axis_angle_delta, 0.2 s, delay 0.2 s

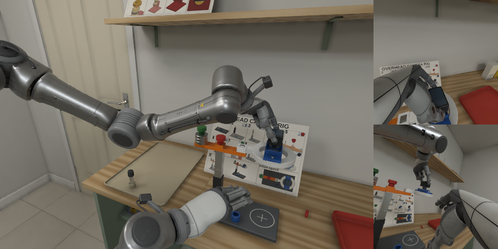R 709 77 224, 46 59 -66, 75 14 64, 104, tips 9 -10 133, 25 112 135, 6 113 135, -11 113 131. L 875 245 353, 53 -22 -82, -37 -93 0, 34, tips 13 -14 134, 17 -80 135, 7 -48 68, -11 -47 60. Base. Camera 640 -343 624, -5 92 -38, 100 5 -1

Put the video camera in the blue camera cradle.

right position: 0.0 0.0 0.0; thumb: 0.0 0.0 0.0; index: 0.0 0.0 0.0; middle: 0.0 0.0 0.0; ring: 0.0 0.0 0.0
left position: -0.1 0.1 -0.6; rotation: 0.90 -0.32 -0.30 0.2; gripper: 1.9; thumb: 0.3 -2.9 -0.6; index: 0.2 2.9 -0.8; middle: 0.0 0.0 0.0; ring: 0.0 0.0 0.0
base: 0.0 0.0 0.0
